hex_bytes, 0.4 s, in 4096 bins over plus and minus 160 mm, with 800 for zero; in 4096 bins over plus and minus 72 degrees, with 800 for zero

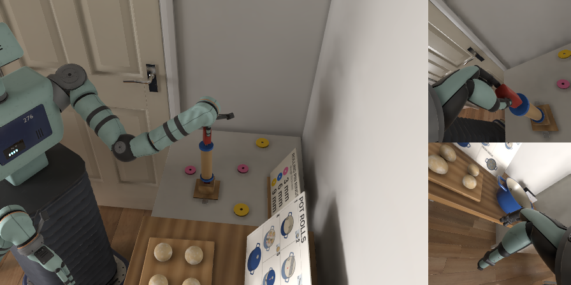R -423 1021 546, 0 100 0, 81 0 -59, 81, tips 13 -10 103, 18 89 104, 3 90 105. L -24 936 1052, 10 99 5, 34 1 -94, 12, tips 14 -22 105, 14 -55 105, 5 -38 53. Base. Camera 1262, 0 69 73, 100 0 0

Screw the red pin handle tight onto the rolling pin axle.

8008008008008008000008008008008008008008008008008157F9774800800800FFF800800800800800800800800800800800800
